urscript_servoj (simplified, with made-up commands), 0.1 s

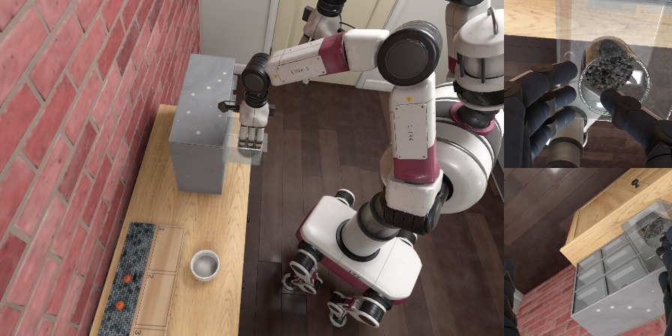R joints 154 -6 50 69 -18 -88 -41, 458 48 501, 0 0 -100, 0 100 0, 126, tips 0 -75 145, 23 74 147, 0 74 147, -23 74 147. L joints 154 -13 -10 101 20 -55 108, 511 230 312, -1 0 -100, 54 -84 -1, 21, tips 0 20 145, 23 -18 147, 0 -18 147, -23 -18 147. Torso joints 243. Camera 217 742 1040, 26 -49 -84, -80 -59 9
right: servoj([2.6852, -0.1000, 0.8800, 1.1969, -0.3190, -1.5426, -0.7217])
right: rq_move(0)
right: set_thumb([0.000, -0.075, 0.145])
right: set_index([0.023, 0.074, 0.147])
right: set_middle([0.000, 0.074, 0.147])
right: set_ring([-0.023, 0.074, 0.147])
left: servoj([2.6951, -0.2284, -0.1739, 1.7643, 0.3430, -0.9515, 1.8846])
left: rq_move(213)
left: set_thumb([0.000, 0.020, 0.145])
left: set_index([0.023, -0.018, 0.147])
left: set_middle([0.000, -0.018, 0.147])
left: set_ring([-0.023, -0.018, 0.147])
set_torso([0.243])

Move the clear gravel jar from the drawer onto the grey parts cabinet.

left: servoj([2.6782, -0.2275, -0.1706, 1.7766, 0.3492, -0.9209, 1.8805])
left: set_index([0.023, -0.018, 0.146])
left: set_middle([0.000, -0.018, 0.146])
left: set_ring([-0.023, -0.018, 0.146])
